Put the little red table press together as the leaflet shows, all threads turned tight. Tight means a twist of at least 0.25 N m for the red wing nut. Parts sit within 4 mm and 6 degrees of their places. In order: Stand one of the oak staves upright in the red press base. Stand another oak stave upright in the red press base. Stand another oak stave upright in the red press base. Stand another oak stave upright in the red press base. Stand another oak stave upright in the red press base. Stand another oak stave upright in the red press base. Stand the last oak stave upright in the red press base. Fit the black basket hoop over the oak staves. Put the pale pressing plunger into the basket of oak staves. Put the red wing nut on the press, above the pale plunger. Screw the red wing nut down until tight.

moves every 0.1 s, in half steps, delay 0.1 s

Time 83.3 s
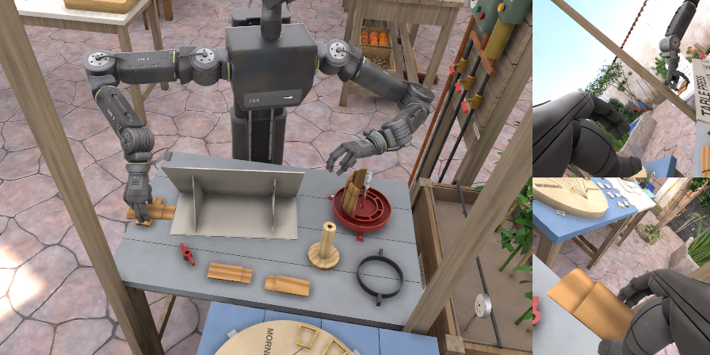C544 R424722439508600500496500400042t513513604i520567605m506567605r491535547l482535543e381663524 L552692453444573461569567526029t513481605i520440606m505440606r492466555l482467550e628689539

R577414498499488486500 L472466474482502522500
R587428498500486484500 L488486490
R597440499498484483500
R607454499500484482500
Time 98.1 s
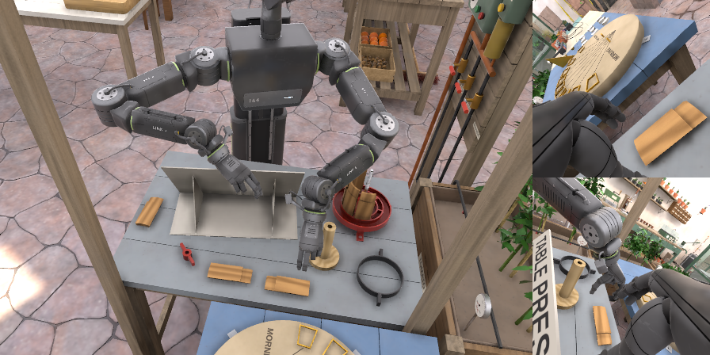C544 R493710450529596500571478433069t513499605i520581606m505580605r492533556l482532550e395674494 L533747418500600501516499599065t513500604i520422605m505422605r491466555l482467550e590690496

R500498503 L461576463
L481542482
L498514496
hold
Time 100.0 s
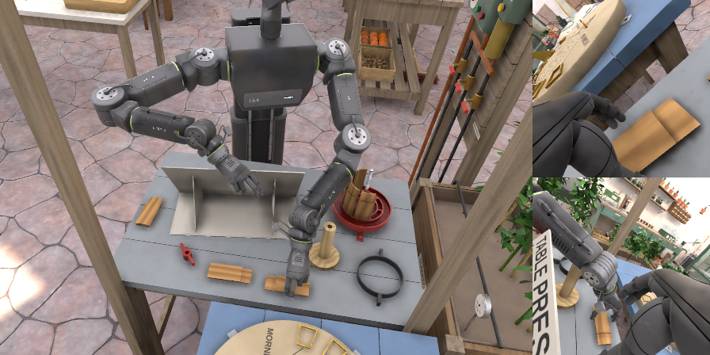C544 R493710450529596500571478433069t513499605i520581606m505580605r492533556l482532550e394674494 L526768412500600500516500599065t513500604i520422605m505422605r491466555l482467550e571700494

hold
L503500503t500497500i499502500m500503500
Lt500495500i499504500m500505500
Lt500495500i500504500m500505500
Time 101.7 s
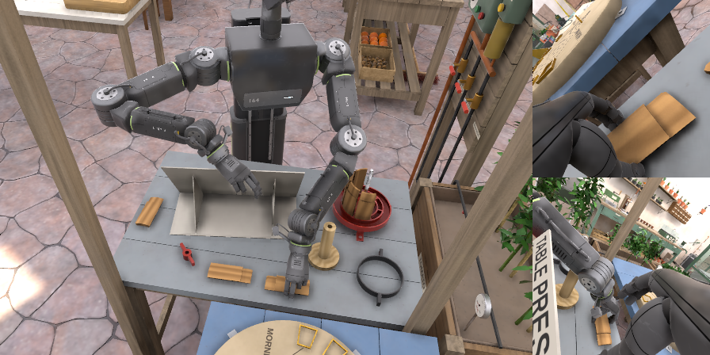C544 R493710450529596500571478433069t513499605i520581606m505580605r492533556l482532550e394674494 L526771411500600500516500599043t513488604i520432605m505433605r492466553l482467548e569701495

Lr500500498l500500498
Lt501480496r500500498l500500498
hold
L502486504r500500498l500499498
L502464504e518480491
L502438501
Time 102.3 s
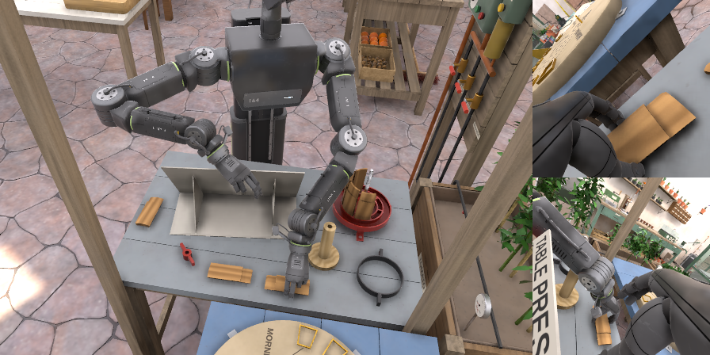C544 R493710450529596500571478433069t513499605i520581606m505580605r492533556l482532550e394674494 L526770411500600500516500599042t513488604i520433605m506433605r492466549l482467544e569701495

L502420501r500499499l500499499
L500408503
L502398504
L500392503
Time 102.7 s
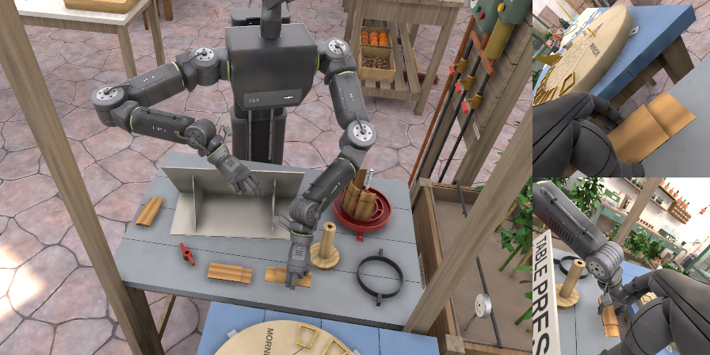C544 R493710450529596500571478433069t513499605i520581606m505580605r492533556l482532550e394674494 L526757411500600499515500599042t513488604i520433605m506433605r492465548l482466543e575696493

L502386501i500510499r500499499l500499500
L502402501e519450487
L500436503e510466490
hold
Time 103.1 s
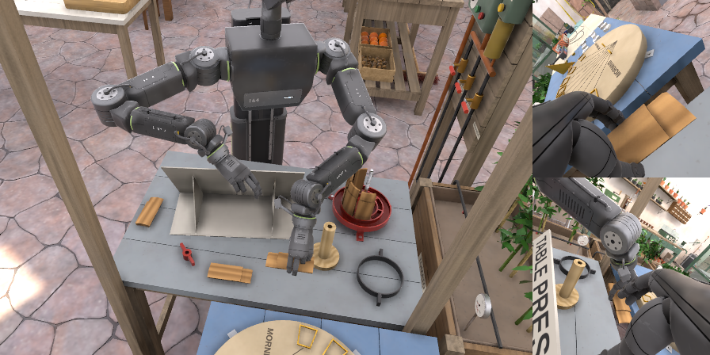C544 R493710450529596500571478433069t513499605i520581606m505580605r492533556l482532550e394674494 L526741411500600499515501599042t513488604i520433605m506433605r492465547l482465543e580688492

hold
hold
hold
B502502504
B506509517
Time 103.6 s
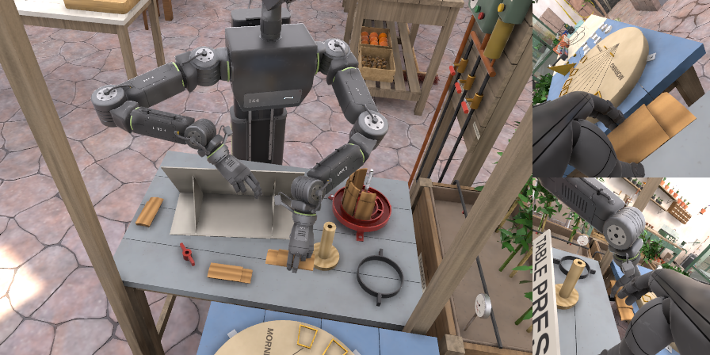C544 R493710450529596500571478433069t513499605i520581606m505580605r492533556l482532550e394674494 L526738411500600500516500599042t513488604i520433605m506433605r492465547l482465543e581686491

B513518534
B519528551
B523534563
B524538569
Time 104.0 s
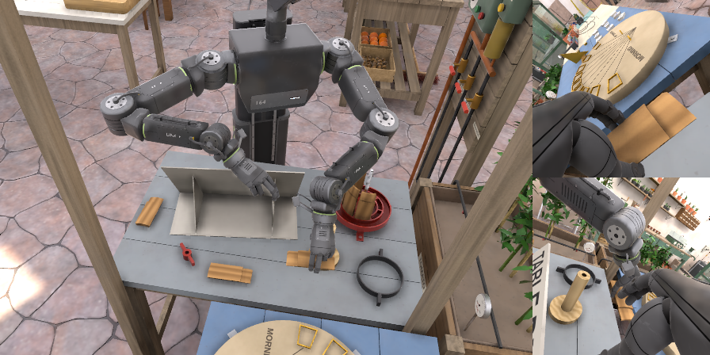C544 R509709447529596502576478439069t513499605i520581606m505580605r492533556l482532550e409674482 L545738411501600500507500600042t513488604i520433605m506433605r492465547l482465543e594686495

B524537568
L495494506500500500500 B522534561
Lt502481497r499499500 B518527549
B512518533
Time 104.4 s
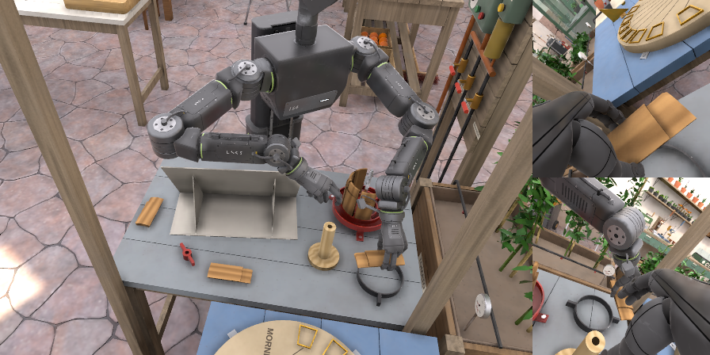C544 R551710444528596508587479455069t513499605i520581606m505580605r492533556l482532550e443674460 L593738416500600500488500599042t513488604i520433605m506433605r492465547l482465543e623686507

B505507515
hold
L490496502
hold
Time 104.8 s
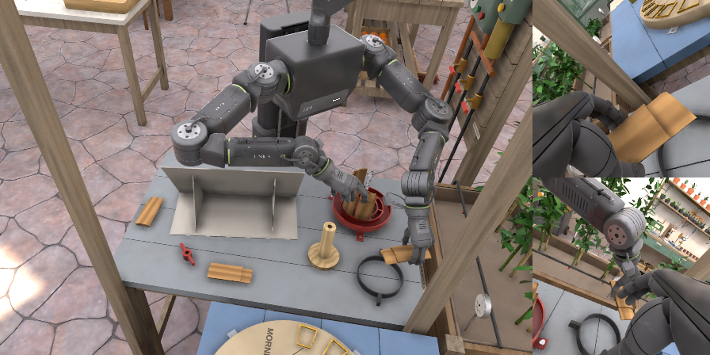C544 R563710445527596509589479460069t513499605i520581606m505580605r492533556l482532550e454674455 L607738420499600500482500598042t513488604i520433605m506433605r491464547l481465543e632686513

hold
hold
hold
hold
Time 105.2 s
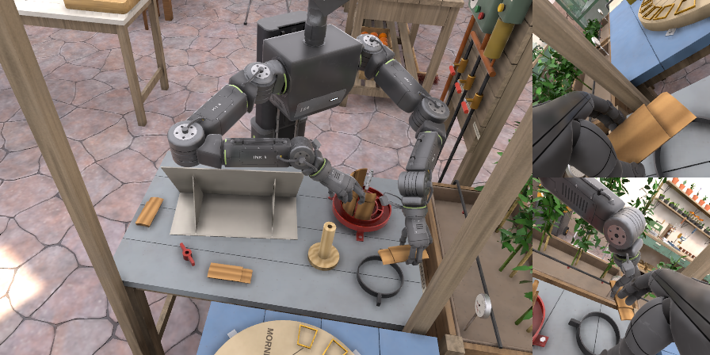C544 R562710445527596510589478460069t513499605i520581606m505580605r492533556l482532550e454674455 L606738419500600500482500598042t513488604i520433605m506433605r491464547l481465543e631686512

hold
hold
hold
hold
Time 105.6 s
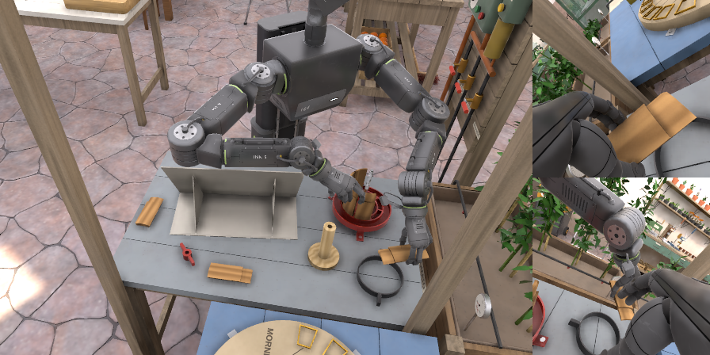C544 R562710445528596510589478460069t513499605i520581606m505580605r492533556l482532550e454674455 L606738419500600500482500598042t513488604i520433605m506433605r491464547l481465543e631686512

R520480514494488492500t500505500i500496500m500495500 L503482528496500515500
R538462526487476481500t500511500i500490500m500489500 L504464552493500528500
R555446537482466475500t500511500i500490500m500488500 L505450573490500541500
R561442542482464472500t500511500i500490500m500488500 L505446579490500544500
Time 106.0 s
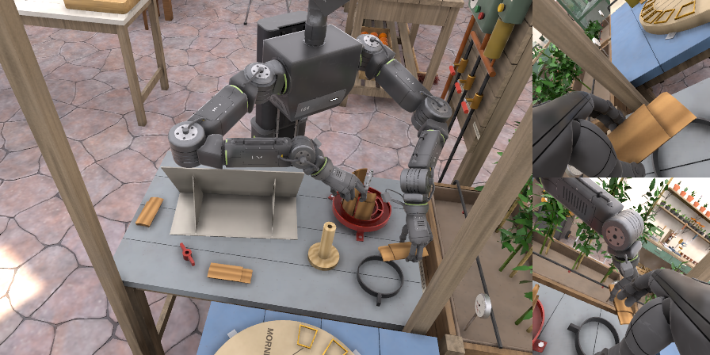C544 R564707446531595508590474465060t513503605i520576606m505575605r492533556l482532550e455674454 L606736422494600499482500598042t513488604i520433605m506433605r491464547l481465543e635687516

R561442539482464472500t500510500i500490500m500489500 L505446579491500546500
R558444537482464472500t500509500i500490500m500495500 L504446578491500546500
R559444535482462472500t500502500i500495500m500496500 L504448578491500546500
R559444535482462472500m500499500 L504448578491500546500
